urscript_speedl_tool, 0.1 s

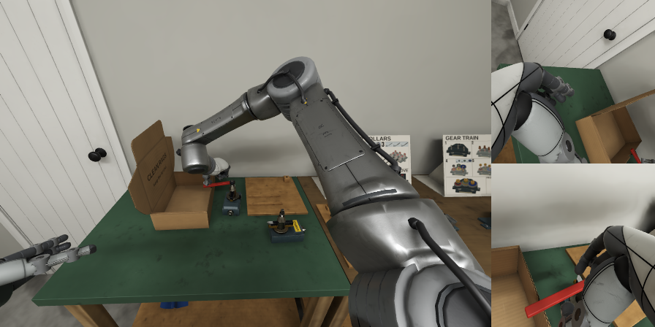R -125 426 635, -18 93 31, 67 -12 73, 26, tips 15 22 122, 16 82 124, 6 47 81, -11 43 71. L -339 316 237, 46 29 84, 86 -37 -34, 104, tips 9 10 133, 25 -112 135, 6 -113 135, -11 -113 131. Base. Camera 573, 0 48 87, 100 0 0

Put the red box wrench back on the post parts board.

speedl(in_tool([-0.033, 0.044, 0.001, 0.26, -0.16, -1.14]), a=5) # right
rq_move(208) # right
set_thumb([0.000, 0.000, 0.000]) # right
set_index([0.000, 0.000, 0.000]) # right
set_middle([0.000, 0.000, 0.000]) # right
set_ring([0.000, 0.000, 0.000]) # right
speedl(in_tool([0.000, 0.002, 0.003, 0.00, 0.00, 0.00]), a=5) # left
rq_move(0) # left
set_thumb([0.000, 0.000, 0.000]) # left
set_index([0.000, 0.000, 0.000]) # left
set_middle([0.000, 0.000, 0.000]) # left
set_ring([0.000, 0.000, 0.000]) # left
set_base([0.000, 0.000, 0.00])
